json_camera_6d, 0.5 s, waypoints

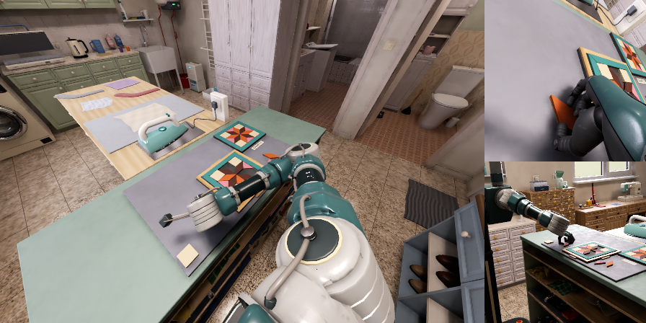R -132 199 603, 0 72 69, -26 -67 70, 17, tips 17 24 107, 17 68 108, 6 44 70, -10 40 62, -21 40 56. Base. Head -48 44. Camera 575, 0 -72 -70
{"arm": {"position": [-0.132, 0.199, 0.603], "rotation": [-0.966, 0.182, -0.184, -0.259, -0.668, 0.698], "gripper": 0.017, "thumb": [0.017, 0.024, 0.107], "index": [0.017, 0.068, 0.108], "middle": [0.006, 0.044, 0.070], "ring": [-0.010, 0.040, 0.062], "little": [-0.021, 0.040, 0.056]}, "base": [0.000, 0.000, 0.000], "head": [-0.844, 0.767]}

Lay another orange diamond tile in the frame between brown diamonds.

{"arm": {"position": [-0.120, 0.156, 0.606], "rotation": [-0.987, 0.114, -0.112, -0.160, -0.686, 0.710], "gripper": 0.002, "thumb": [0.017, 0.029, 0.105], "index": [0.019, 0.060, 0.105], "middle": [0.006, 0.044, 0.064], "ring": [-0.010, 0.040, 0.058], "little": [-0.021, 0.040, 0.053]}, "base": [0.000, 0.000, 0.000], "head": [-0.843, 0.767]}
